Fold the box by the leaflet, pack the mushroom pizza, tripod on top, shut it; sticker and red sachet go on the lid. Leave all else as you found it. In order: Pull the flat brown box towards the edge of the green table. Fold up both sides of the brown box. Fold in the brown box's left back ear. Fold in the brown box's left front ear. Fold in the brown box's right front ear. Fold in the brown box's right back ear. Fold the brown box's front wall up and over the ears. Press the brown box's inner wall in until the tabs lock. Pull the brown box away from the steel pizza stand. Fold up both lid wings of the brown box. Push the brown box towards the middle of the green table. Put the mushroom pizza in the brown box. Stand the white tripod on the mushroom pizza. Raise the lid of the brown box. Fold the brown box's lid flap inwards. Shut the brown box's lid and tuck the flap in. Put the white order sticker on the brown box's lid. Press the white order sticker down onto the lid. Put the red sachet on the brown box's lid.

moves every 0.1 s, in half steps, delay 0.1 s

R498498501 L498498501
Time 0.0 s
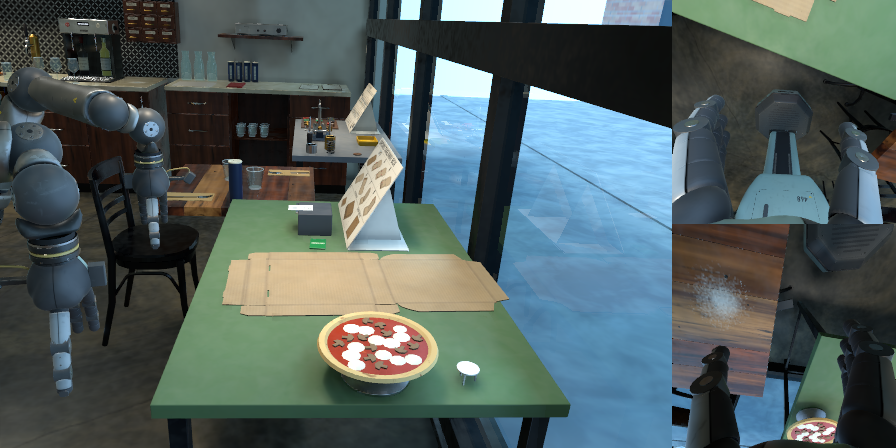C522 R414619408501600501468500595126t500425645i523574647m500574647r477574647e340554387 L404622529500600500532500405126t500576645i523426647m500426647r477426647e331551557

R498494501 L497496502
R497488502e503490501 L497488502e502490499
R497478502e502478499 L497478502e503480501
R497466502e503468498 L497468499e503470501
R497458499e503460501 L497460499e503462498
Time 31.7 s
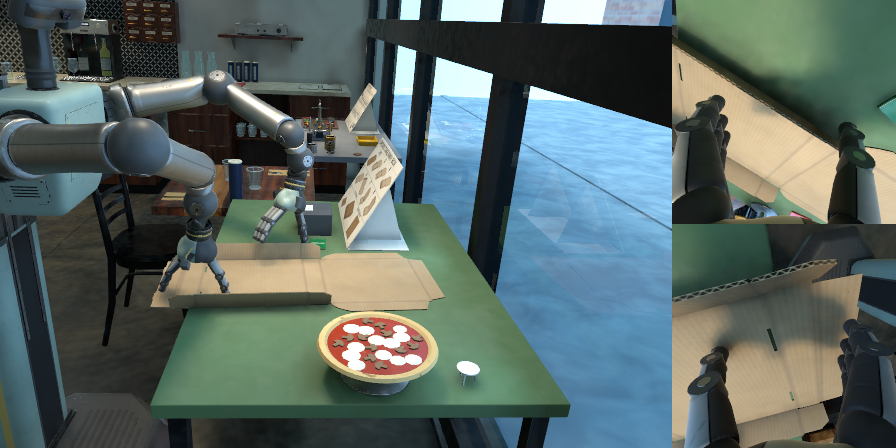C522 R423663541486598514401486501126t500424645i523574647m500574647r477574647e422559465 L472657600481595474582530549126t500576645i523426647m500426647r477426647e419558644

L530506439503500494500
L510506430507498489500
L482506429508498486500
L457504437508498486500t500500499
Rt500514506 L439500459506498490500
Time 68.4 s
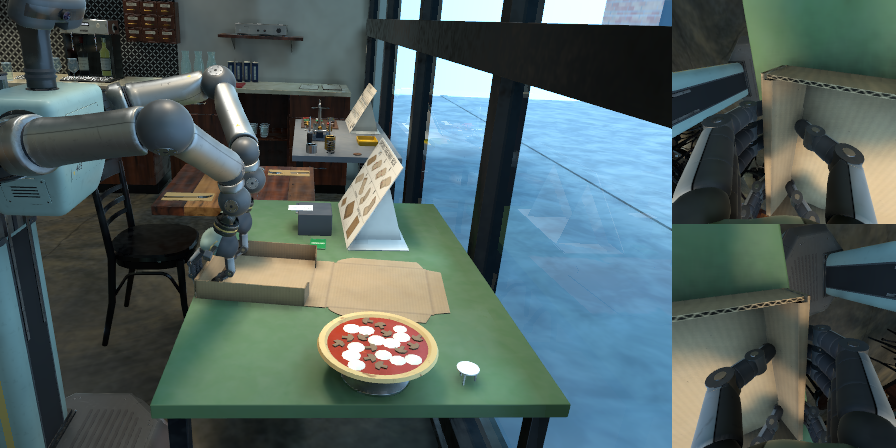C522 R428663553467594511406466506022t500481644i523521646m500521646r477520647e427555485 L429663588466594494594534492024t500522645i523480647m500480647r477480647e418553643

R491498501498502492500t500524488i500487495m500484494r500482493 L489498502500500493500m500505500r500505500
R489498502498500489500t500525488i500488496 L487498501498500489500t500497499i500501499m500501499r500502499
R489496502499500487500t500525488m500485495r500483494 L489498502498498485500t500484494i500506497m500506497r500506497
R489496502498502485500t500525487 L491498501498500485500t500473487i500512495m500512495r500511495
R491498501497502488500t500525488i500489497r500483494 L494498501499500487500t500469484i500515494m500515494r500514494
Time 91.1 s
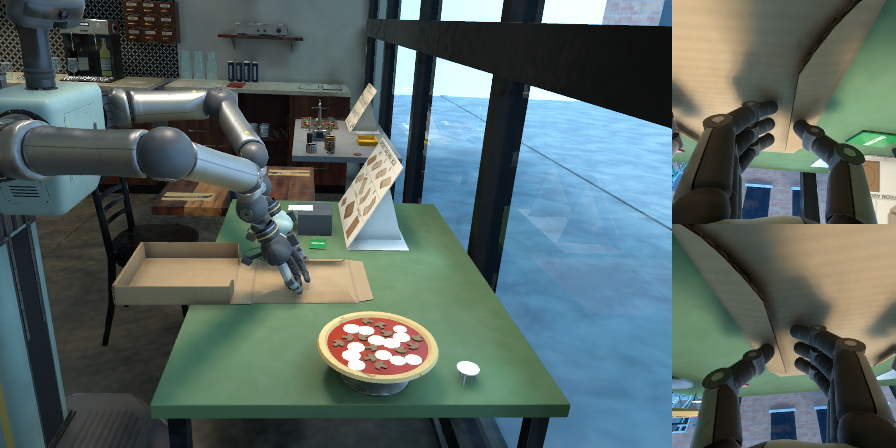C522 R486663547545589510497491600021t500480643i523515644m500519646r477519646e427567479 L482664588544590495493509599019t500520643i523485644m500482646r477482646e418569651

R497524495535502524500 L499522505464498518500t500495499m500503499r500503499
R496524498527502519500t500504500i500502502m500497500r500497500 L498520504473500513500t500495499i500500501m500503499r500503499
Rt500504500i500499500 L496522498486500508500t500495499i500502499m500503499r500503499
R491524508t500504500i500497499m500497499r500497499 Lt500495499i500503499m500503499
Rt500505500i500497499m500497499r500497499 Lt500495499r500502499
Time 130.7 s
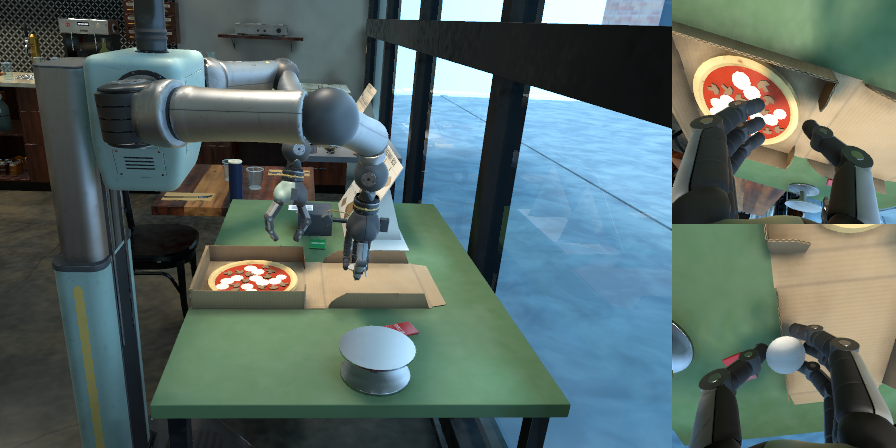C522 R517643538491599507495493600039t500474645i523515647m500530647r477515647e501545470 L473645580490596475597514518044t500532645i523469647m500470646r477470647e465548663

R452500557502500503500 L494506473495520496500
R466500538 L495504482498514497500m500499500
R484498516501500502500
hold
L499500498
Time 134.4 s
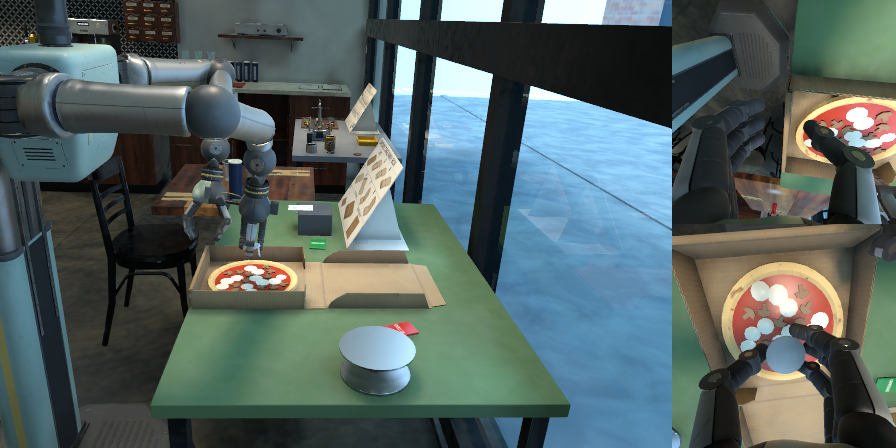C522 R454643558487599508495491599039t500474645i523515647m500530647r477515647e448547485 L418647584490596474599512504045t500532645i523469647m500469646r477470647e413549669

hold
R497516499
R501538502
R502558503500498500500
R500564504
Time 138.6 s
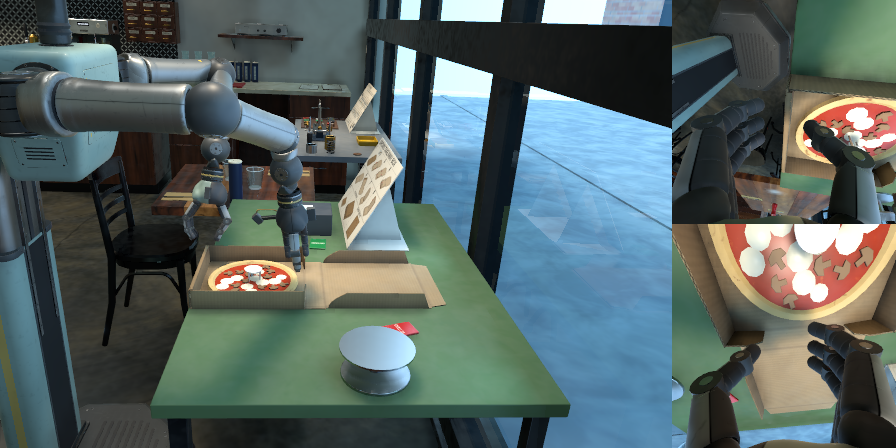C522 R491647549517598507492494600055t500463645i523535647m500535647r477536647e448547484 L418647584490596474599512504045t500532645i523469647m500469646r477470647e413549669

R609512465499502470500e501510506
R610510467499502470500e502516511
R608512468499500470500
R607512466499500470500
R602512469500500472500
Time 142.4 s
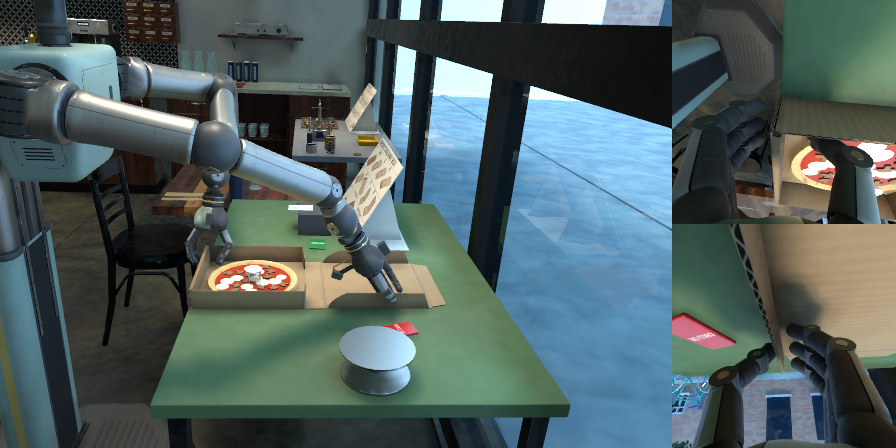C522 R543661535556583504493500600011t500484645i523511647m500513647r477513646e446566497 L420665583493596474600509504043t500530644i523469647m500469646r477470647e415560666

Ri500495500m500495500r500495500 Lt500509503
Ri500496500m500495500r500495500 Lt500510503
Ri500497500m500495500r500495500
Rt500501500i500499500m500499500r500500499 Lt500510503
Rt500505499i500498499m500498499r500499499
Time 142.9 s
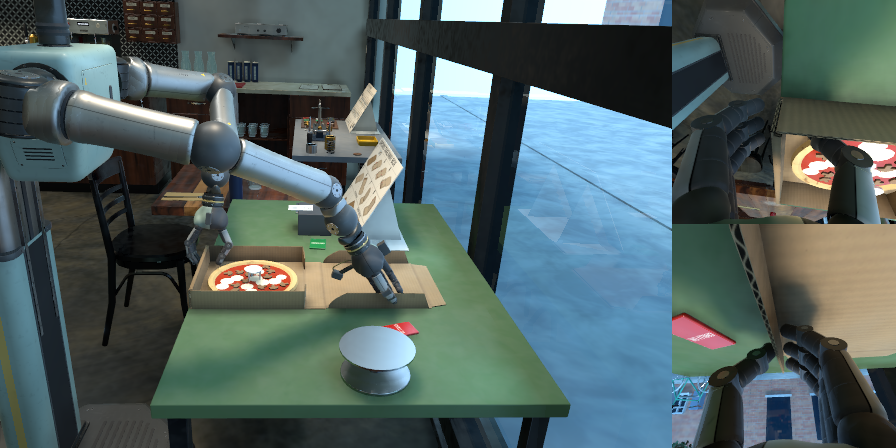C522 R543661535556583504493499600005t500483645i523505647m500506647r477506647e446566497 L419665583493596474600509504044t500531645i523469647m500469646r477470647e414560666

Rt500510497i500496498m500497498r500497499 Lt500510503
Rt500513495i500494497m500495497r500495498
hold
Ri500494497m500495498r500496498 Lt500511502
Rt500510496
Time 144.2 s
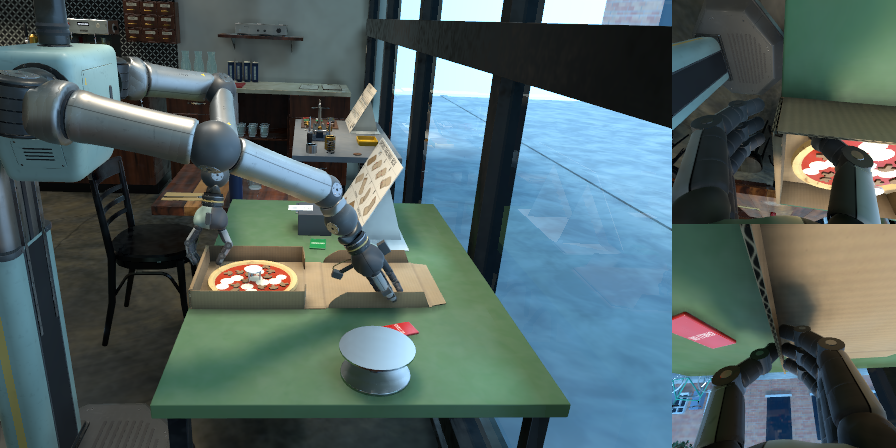C522 R543661535556583504493500600000t500487644i523503646m500504646r477504646e446565496 L419665583493596474600509504044t500532645i523469647m500469646r477470647e414560666

R482446497500500493500
R470428496501500490500
R459418496501500490500
R449416495500500488500i500493496
R441420494500500488500 Lt500510501
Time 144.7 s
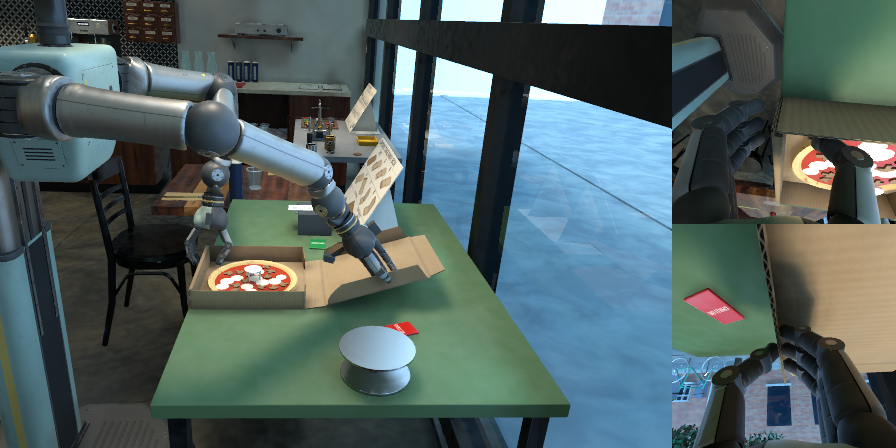C522 R536643535563577505493500600000t500487644i523503647m500504646r477504645e448549478 L419665583493596474600509504044t500531645i523469647m500469646r477470647e414560666

R434426494500500488500
R428434495500500488500
R419442496500500488500
R414450494501500490500e486468464
R409460495501498490500 L497514499t500509503
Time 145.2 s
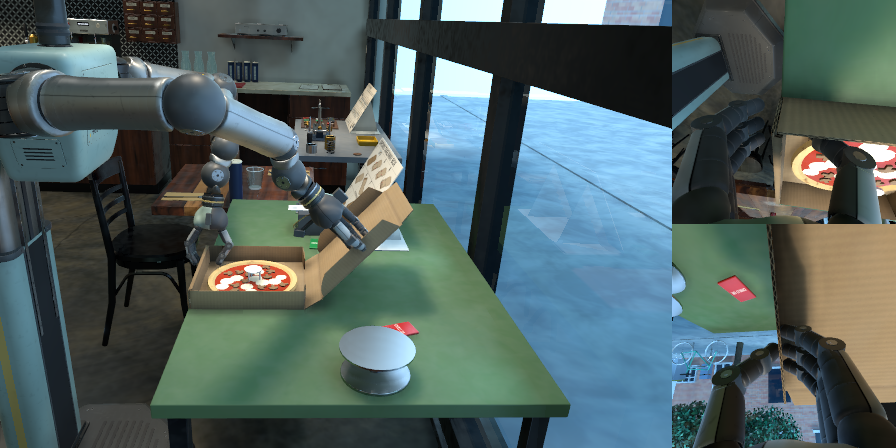C522 R517624533573568505493500600000t500487644i523504646m500504646r477503645e444538464 L419665583492596474600509504045t500532644i523469647m500469646r477470647e414561666

R412472495500498488500 L497510499
R424480495499500491500 L497498499
R443488498499500494500i500491496 L497480499
R468496500501500497500e502494508 L501454502t500506502
R484498500e501492506 L503430505503500501500t500497499
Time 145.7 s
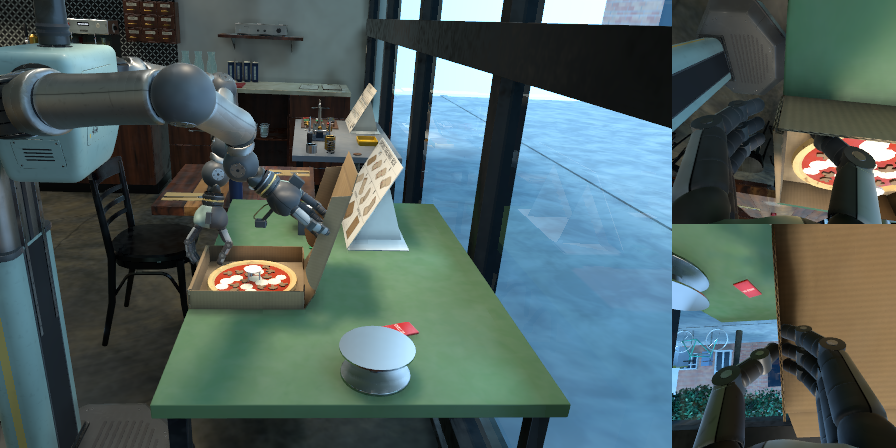C522 R498618532579562506492500600000t500487644i523504646m500504646r477503645e443536461 L419662583490596474599511504052t500539646i523469647m500469646r477470647e414558667

Re503498505 L513418515506498494500t500494498
R495498499 L527416526511498491500t500493498m500501500
L540414542515498489500i500501499
L550412552519498485500e490428503
L555410556520498482500e487426501
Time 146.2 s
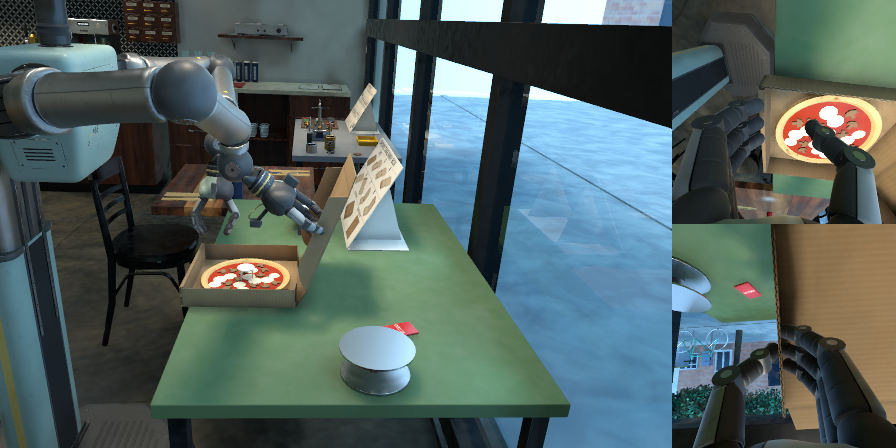C522 R497618532579562506493499600000t500487644i523504646m500504646r477503645e443536462 L427640591498598482600503506046t500533645i523470647m500469646r477469647e411541670

L555412556522498483500e488430500
L559416551521498484500e490424490
L568418542517498486500e491414480
L578428527512498489500e497428474
L590432513506498490500e506450471
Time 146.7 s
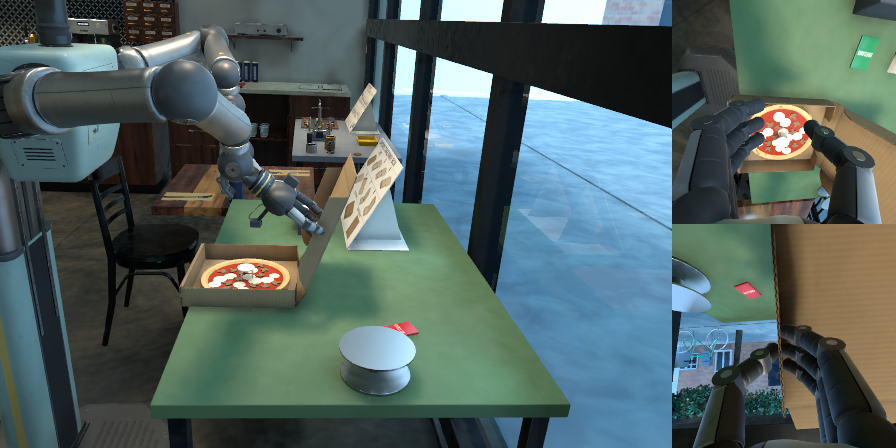C522 R497618532579562506493499600000t500487644i523504646m500504646r477503645e443536462 L445617605513599499599487507045t500533645i523470646m500469646r477469647e408520667

L597438504503500494500e518468467
L601440500501500495500e520462459
L603442499500500493500e519456452
L601440500500500493500e522466450
L598440499500500493500e528478449
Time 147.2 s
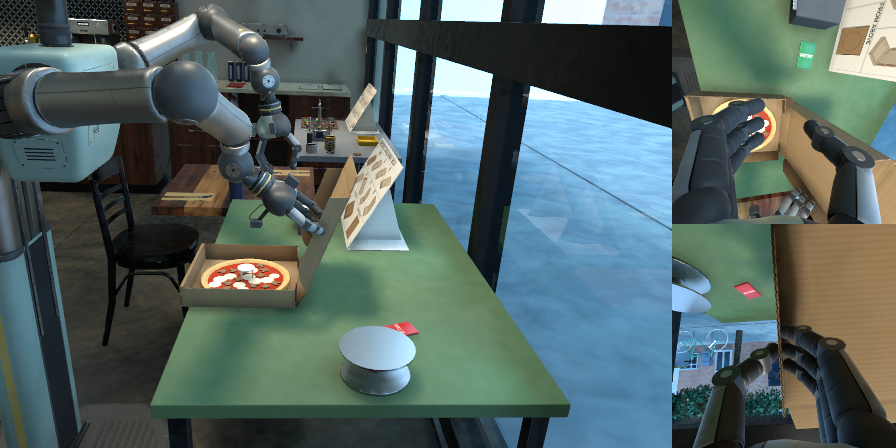C522 R497618532578562506493499600000t500487644i523504646m500504646r477503645e443536462 L473600607519598501598481507045t500533645i523470646m500469646r477469647e412509656

L600442498500500493500e533484444
L598444499500500493500e532486440
Ri500490496r500498499 L590448499500500493500
L564460498
L540474498501500495500
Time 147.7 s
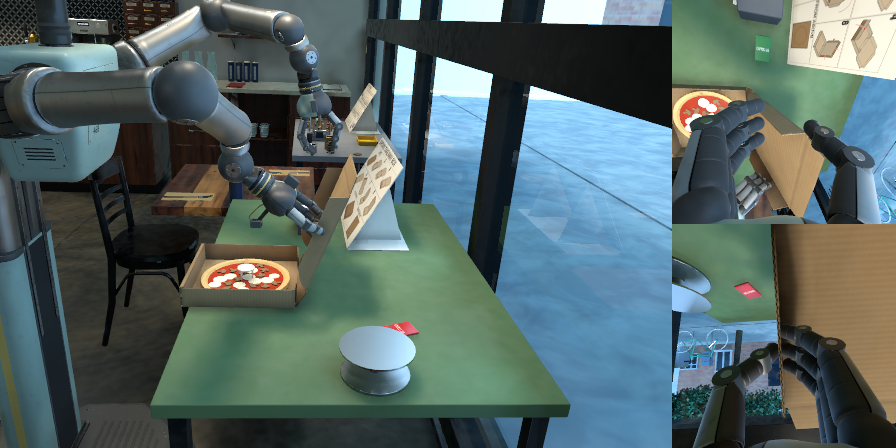C522 R497618532578562506493499600000t500487644i523503646m500504646r477503645e443536462 L500585607524597501597476507045t500533645i523470646m500469646r477470647e420505641

L517486502
hold
hold
L497500499
L500500496t500499500i500501500m500501500r500502500
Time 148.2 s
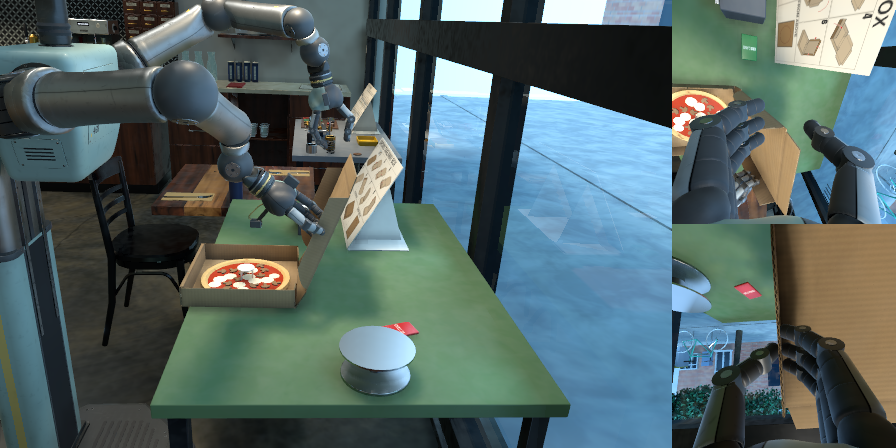C522 R497618532579562506493499600000t500487644i523503647m500503646r477503645e443536462 L504583607526597502596474506045t500533645i523470646m500469646r477469647e420505640

L506502478t500495500i500505500m500505500r500505500
L512504456
L522508430499502503500t500495500i500504500m500505500r500505500
L530512411499504503500t500495500i500504500m500505500r500505500
L533514400t500496500i500504500
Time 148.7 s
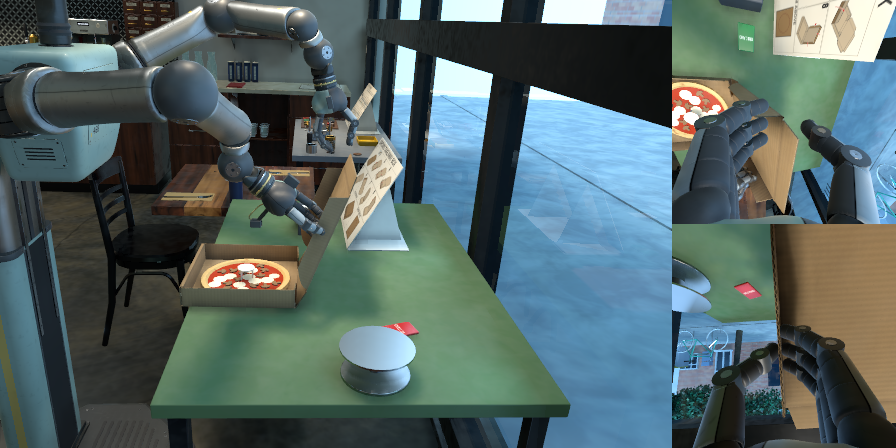C522 R497618532579562506493499600000t500487644i523503647m500503646r477503645e443536462 L509584596525597501597475506035t500528645i523475646m500475646r477475646e427507627

L530512400500502500500t500498500i500501500m500501500r500501500
L522514402500502500500t500494498i500503499m500503499r500503499
L511518406500502500500t500500501i500499500m500499500r500500501
L498522416t500496499i500502500m500502500r500502500
Ri500490495m500496499 L490526434t500501501i500500501m500500501r500500501
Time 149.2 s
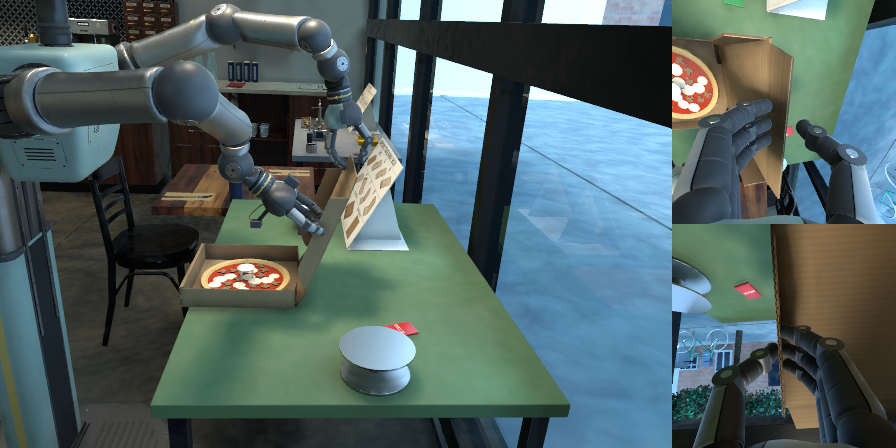C522 R497618531578562506493499600000t500487644i523503647m500503646r477503645e443536462 L516589569524597502597476504028t500523644i523478646m500478646r477478647e432514601

L488524459
L488518484r500499500
L493508500
hold
hold
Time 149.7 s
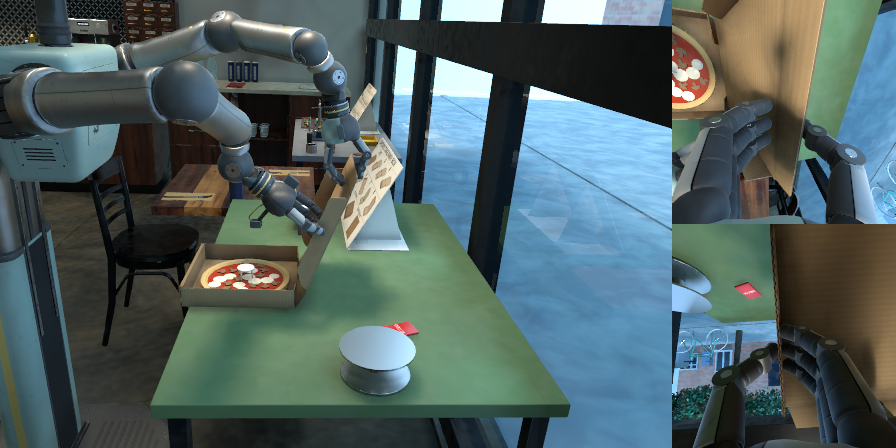C522 R497618531579562506493499600000t500487644i523503646m500503646r477503645e443536462 L515594561524597502597476504028t500524645i523478647m500478647r477478647e433516598

hold
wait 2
L495498503
L494500506
hold
hold
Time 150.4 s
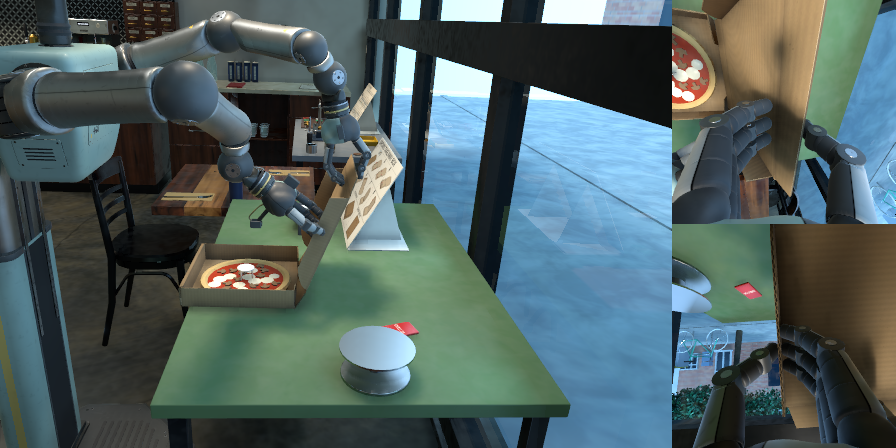C522 R497618531579562506493499600000t500487644i523503646m500503646r477503645e443536462 L514594561524597501597476504028t500524645i523478647m500478647r477478647e433516599

L495498503
hold
Rt500517492i500486493m500493497r500495498 Lt500497500i500504500m500504500r500504500
Rt500526485i500481489m500488494r500490495 Lt500495500i500505500m500506500r500505500
Rt500527484m500487493r500489494 Lt500495500i500505500m500506500r500505500
Rt500527484i500480488m500487493 Lt500495500i500506500m500506500r500506500
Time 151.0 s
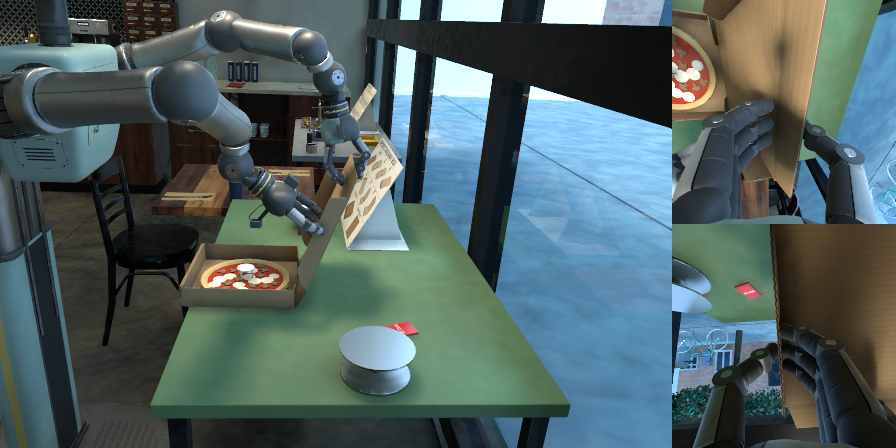C522 R497618531579562506493499600000t500488644i523503646m500503646r477503645e443536462 L514594562524597501597476504021t500521645i523481647m500482647r477481647e433516599

Lt500495500i500506500m500506500r500505500
Rr500490495 Lt500495500i500506500m500506500r500506500
Lt500495500i500506500m500506500r500506500
Lt500499500i500506500m500501500r500506500
Lt500496499i500503499m500504499r500503499
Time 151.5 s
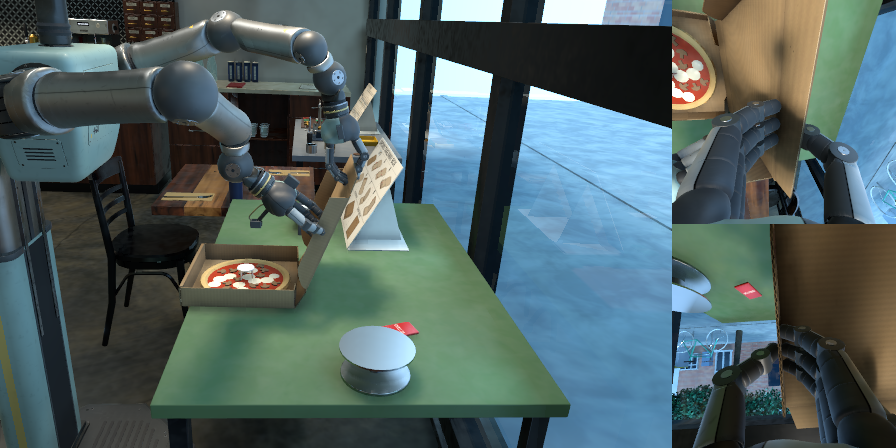C522 R497618531579562506493499600000t500488644i523502646m500503646r477502645e443536462 L514594561524597501597476504009t500515645i523488647m500488648r477488647e433516599

Lt500485493i500508496m500510496r500508496
Lt500474486i500513493m500515493r500513493
L497498502t500473484i500516492m500517491r500515492
Lt500476486i500516493m500518492r500516493
hold
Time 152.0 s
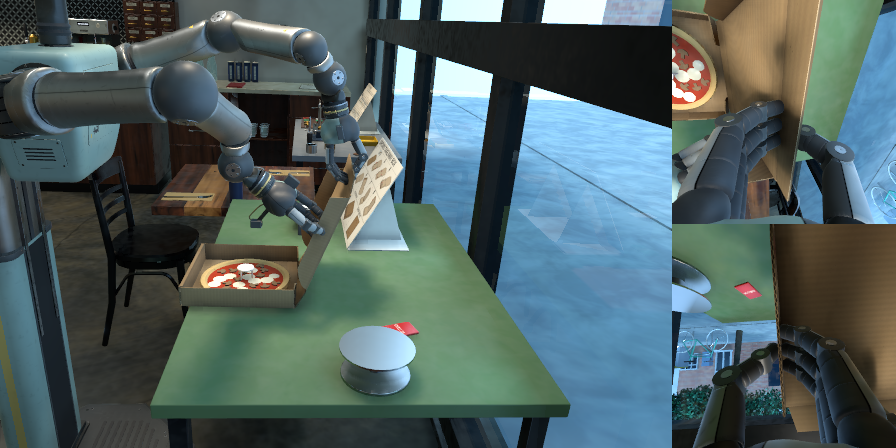C522 R497618531579562506493499600000t500488644i523502646m500502646r477502645e443536462 L514594561523597501597477504000t500509643i523491646m500491646r477491646e433516599

R495496503 L498498501
R496496505 Lm500517492
hold
L497500502
hold
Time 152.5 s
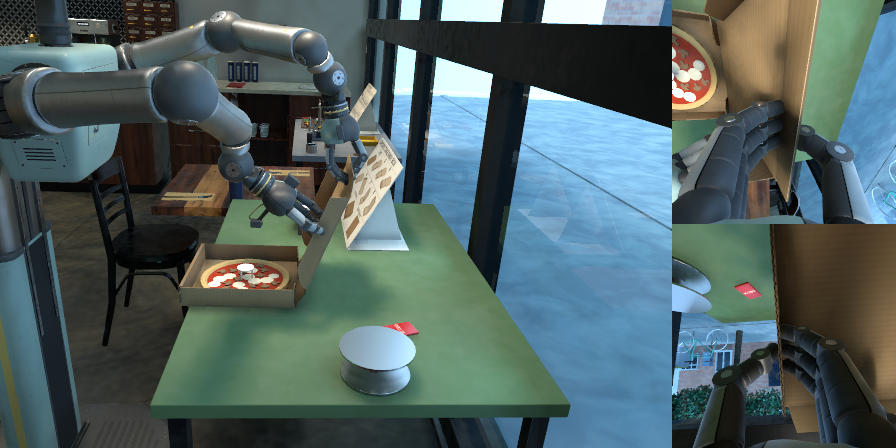C522 R497618531578562506493499600000t500488644i523502646m500502646r477502645e443536462 L514594561523597501597477504000t500509643i523492646m500492646r477492646e433516599

R496496505
L497500502500500493500
L495502503500500484500
L490504503501500469500
R494494506 L486504504503500452500
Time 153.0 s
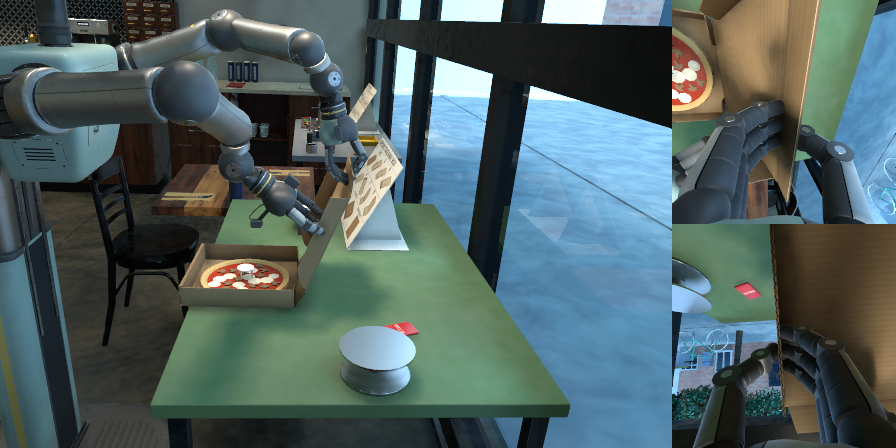C522 R498618531578562506493499600000t500488644i523502646m500502646r477502645e443536462 L514595561531595502595469503000t500509643i523492646m500492646r477492646e433514607

L483504503501500442500e494500577
L482506501501500437500e498512557
L484510500503500436500e502514527
L486512499502500435500e507516500
L487512498503500436500
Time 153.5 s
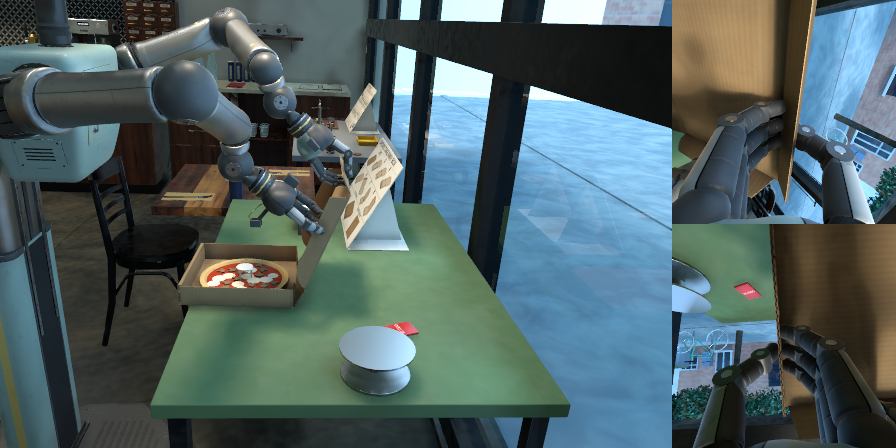C522 R497618532578562506493499600000t500488644i523502646m500502646r477502645e443536462 L511596562576565503565424502000t500510643i523493646m500493646r477493645e432515620

L486514499503500436500m500514493r500512494
L488516500503500436500
L490516499502500435500e533612460
L491516496502500443500e527636491
L492514498500500456500i500512494m500512494r500510495e515608505
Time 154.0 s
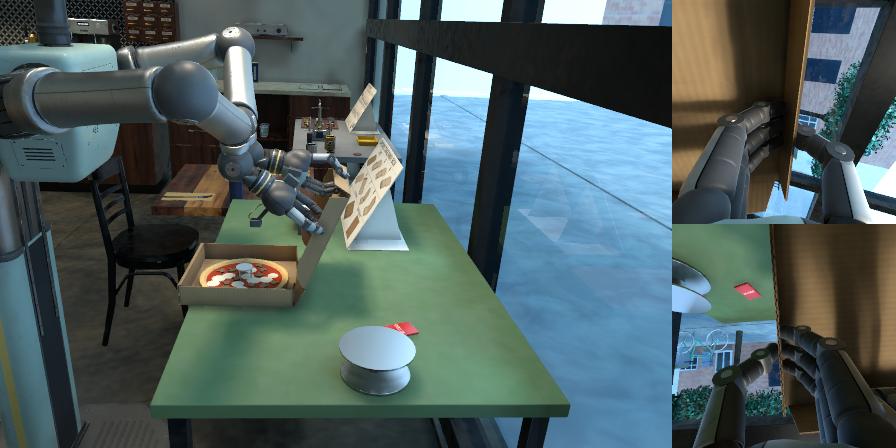C522 R497618532578562506493499600000t500488644i523503646m500502646r477502645e443536462 L509598561599513503513401500000t500510643i523495645m500495645r477495644e439537613

L490510503501500469500e503558498
hold
L490502499501500495500
hold
Lt500474484i500510495m500511495r500508496
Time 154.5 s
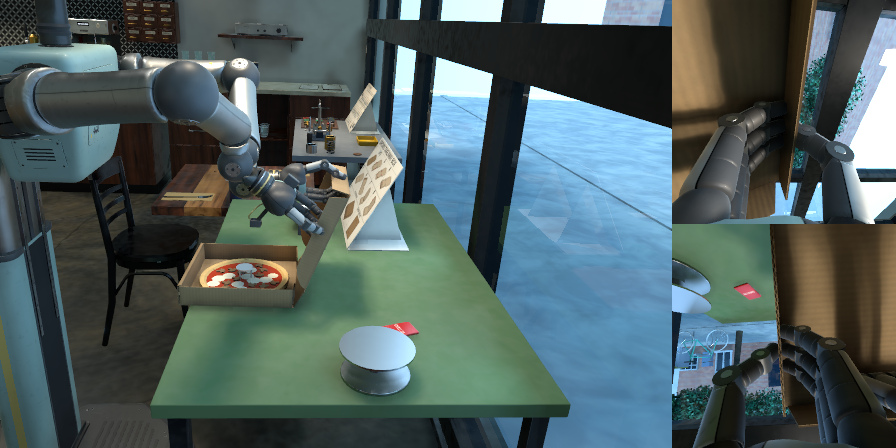C522 R497618532578562506493499600000t500488644i523503646m500502646r477502645e443536462 L509599562600495504495400500000t500511644i523495645m500495644r477495644e439546614

L495500499500500504500t500485492i500506497m500506497r500505498
L495494499501500513500t500499500i500501500m500501500r500501500
Rt500527485i500479488m500487493r500491496 L493486500501500525500t500501500i500499500m500499500r500499500
L494482501498500536500
L496480500498500545500t500499499i500499500m500499500r500499500e487416517
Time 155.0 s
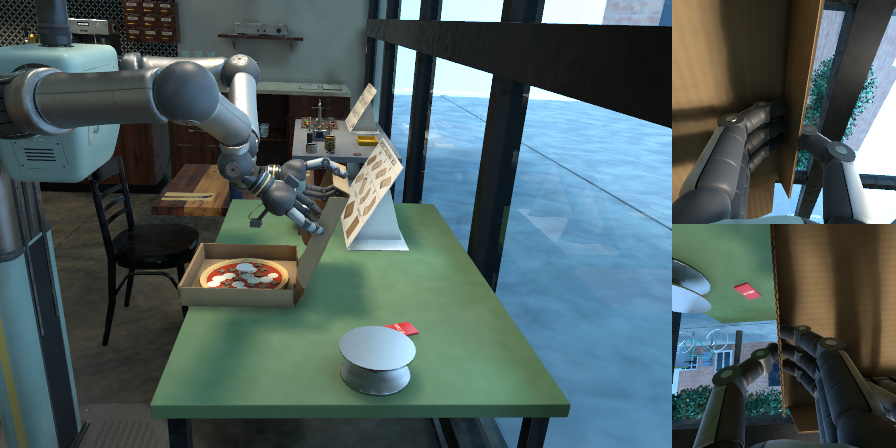C522 R497618532578562506493499600000t500488644i523503646m500502646r477502645e443536462 L509598562600509504509400500002t500514645i523494645m500494645r477494645e438537617

L497478499500500548500t500499499i500499500m500499500r500499500e482420524
L499480498499500551500t500502499i500495500m500495500r500495500e481436527
L502482499498500552500t500508500i500487501m500487501r500488501e483454526
L500482500497502559500t500513499i500484501m500484501r500485501
L495480496494504566500t500510500i500489501m500489501
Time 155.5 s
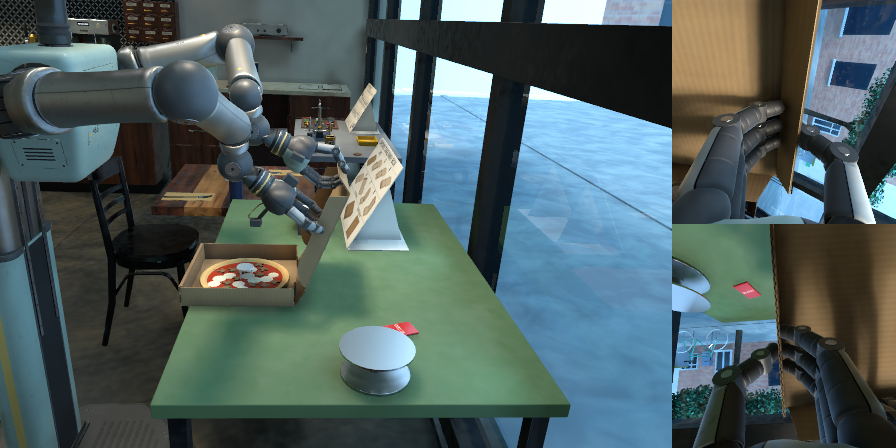C522 R497617532579562506493499600000t500488644i523502646m500502646r477502645e443536462 L509594561584554504554416502014t500518644i523486645m500486645r477486645e433521624

L493474488490506568500t500505501r500494501
L499464478484508569500t500501501m500498501
L505460469480510565500r500499501
L514466464478510550500e504488435
L524474465477508536500e504486422
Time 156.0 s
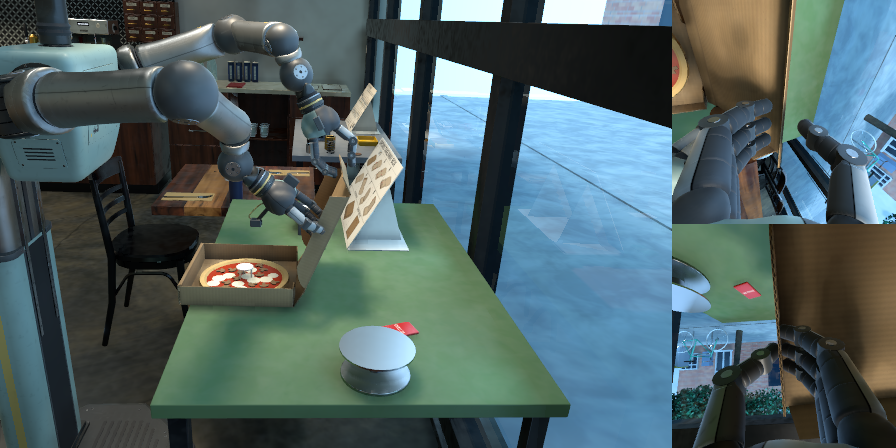C522 R497617532579562506493499600000t500488644i523502646m500502646r477502645e443536462 L510586555538592488592462504030t500525645i523478646m500477647r477477647e433517616

L529476470478506531500e503496404
L533490474480506525500e503516390
L541508479484504516500e504542382
L527522487491502508500e503540425
L501530495i500500501e506524490
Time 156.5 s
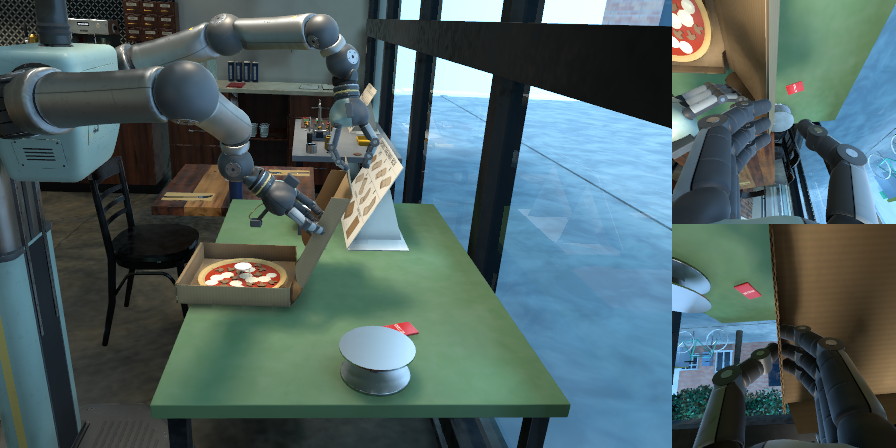C522 R497618532578562506493499600000t500487644i523502645m500502646r477502645e443536462 L519585547515595471599485503030t500525645i523477646m500477647r477477647e434521591

L480534505498498501500
L467532507
L466532506i500496502
L471532503
L478528501i500499500
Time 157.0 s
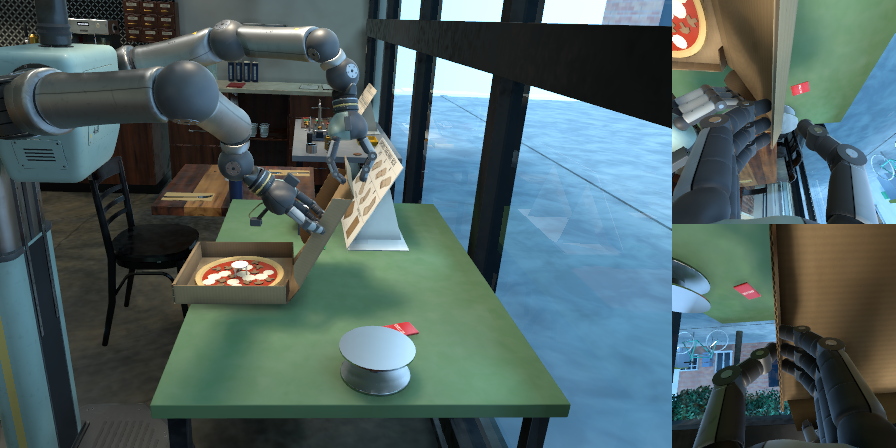C522 R497617532578562506493499600000t500487645i523502645m500502645r477501645e443536462 L514593547514594470599486504030t500525645i523477647m500477647r477477647e435522603

L484522500
Rt500528484i500481489m500488494r500493497 L489512502
L494504501i500501500
hold
hold
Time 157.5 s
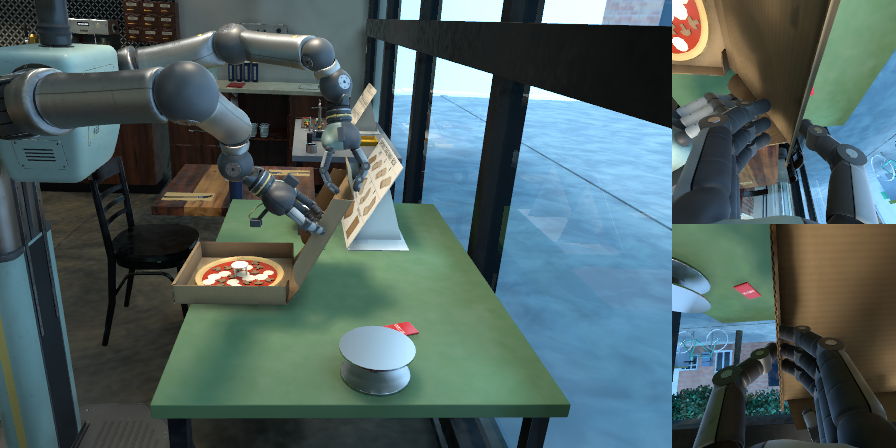C522 R497617532578562506493499600000t500487645i523502645m500502645r477501645e443536462 L512597547514594470599486504030t500525645i523477647m500477647r477477647e436524606

L495500503
R498498501 L495504503497502499500t500503500i500496500m500497500r500496500
R499500503 L497506502t500508500i500493500m500493500r500493500
R501502502 L499510503496502500500t500512500i500490500m500490500r500490500
R501504502 L504514502495502499500t500512499m500492500r500492500
R502504499 L506514503495502499500t500506500
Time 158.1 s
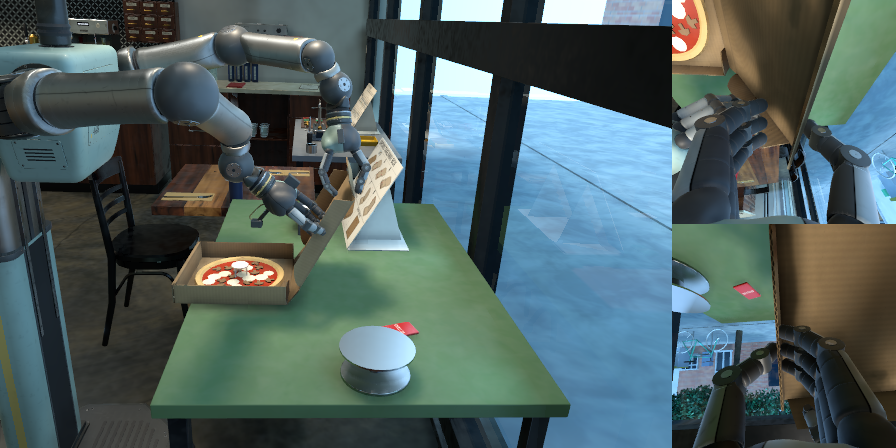C522 R498618532578562506493499600000t500487645i523502645m500502645r477501645e443536462 L512599547514594467599486503046t500533645i523470647m500470647r477470647e437526609

R500504500 L504516507t500501500
R500502500 L498518517504502500500
L494520529514500501500
L489522536523498500500
L487522542528496500500
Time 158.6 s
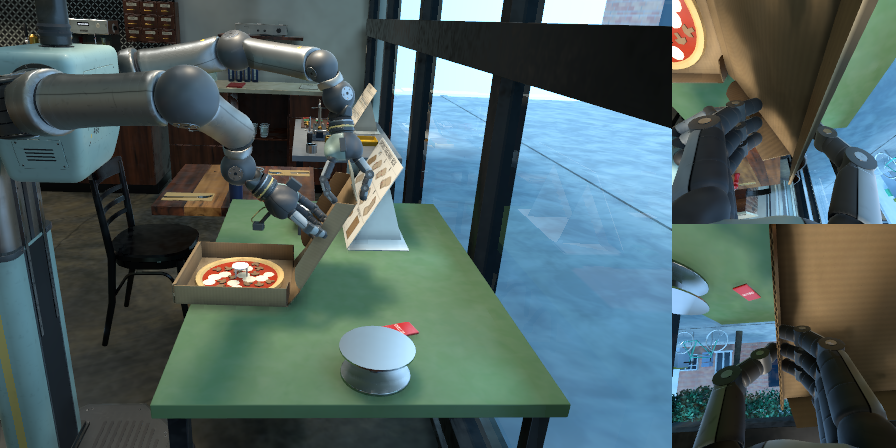C522 R499620532578562506493499600000t500487645i523502645m500502645r477501645e443537462 L513605552513595472599486501052t500536645i523467647m500467647r477466647e437527607

Rt500529483r500493497 L487520546530496499500
L487514546530496499500
L490510538525496499500
L493506527518496499500
L493502516510498501500
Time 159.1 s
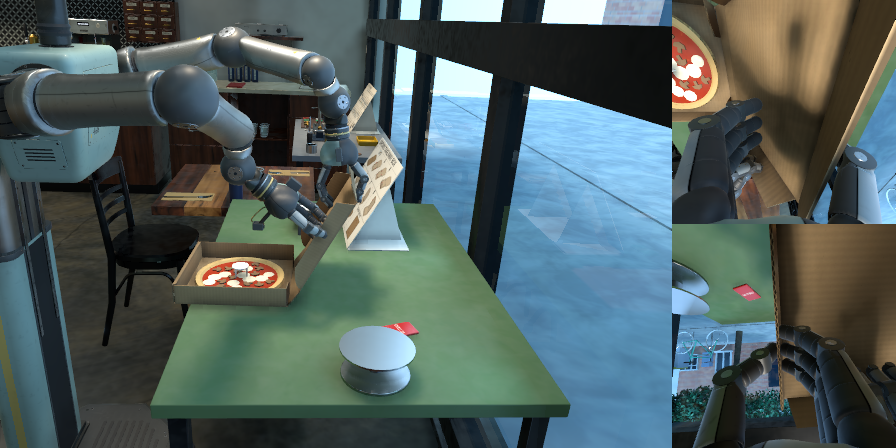C522 R499620532578562506493499600000t500487645i523502645m500502645r477501645e443537462 L511610563514599497599486501052t500536645i523467647m500467647r477466647e436525601

hold
hold
hold
Rt500516493i500490496m500494497r500497499 L491500501501500497500t500503500i500496500m500496500r500497500
Rt500501500i500499500m500499500r500499500 L487500501t500506500i500493500m500493500r500493500
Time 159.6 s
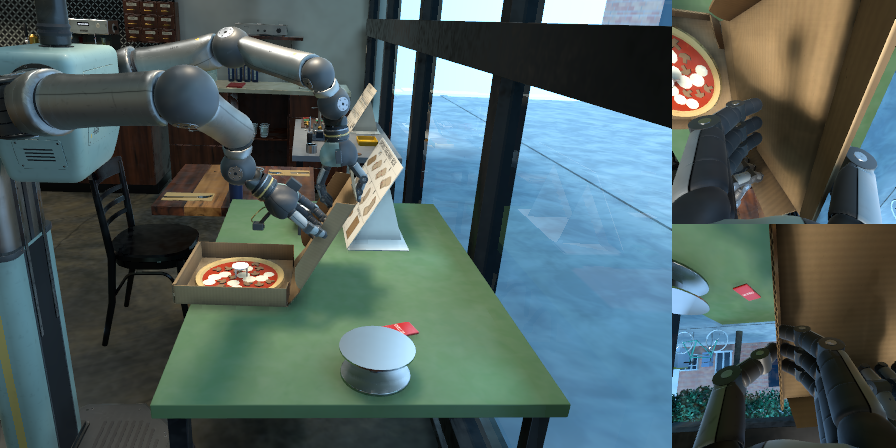C522 R499620532578562506493499600000t500487645i523502645m500502645r477501645e443537462 L511610565514599500599486501052t500536645i523467647m500466647r477466647e436525601

Rt500499500i500501500m500501500r500501500 L488500503t500508500i500491500m500491500r500491500
L489500502499500498500t500508500
Rt500500499i500501499m500501499r500501499 L491500501t500506500
Rt500500499m500501500r500502500 L492500502501500497500t500505500
Rt500496499i500505500m500505500r500506500
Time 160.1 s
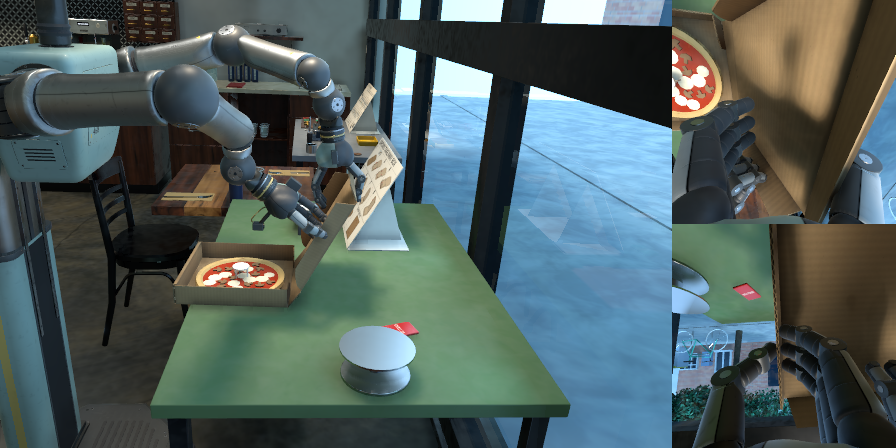C522 R499619532579562506493499600002t500484645i523504645m500504645r477503645e443537462 L509610564515599501599485501070t500545645i523458647m500458647r477458647e436524604

Rt500491499i500515500m500513500r500513501 L494500501498500497500
R489494502t500490500i500516501m500515501r500514501
R482488501t500494500i500511501r500511501 Lt500499500
R470476501t500498501r500507501
R456470500t500501500
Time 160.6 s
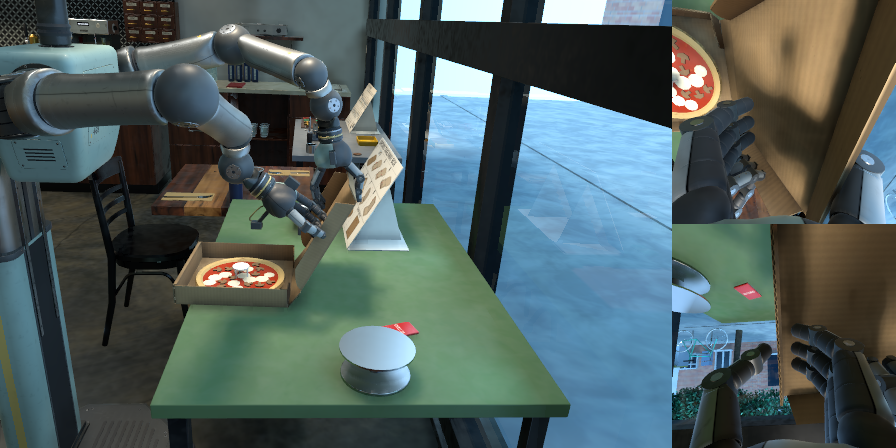C522 R496618532579562506493500600025t500476645i523519646m500518646r477518646e443536462 L509611564517599500599483501072t500547645i523458647m500457647r477457647e436524606

R443476501505498504500t500502500 Lt500498500
R434490501510496513500t500503500m500501500
R419512503521494525500t500502500e479504443 Lt500497500
R404536505529490534500e465526412
R395546505534486538500e453548391
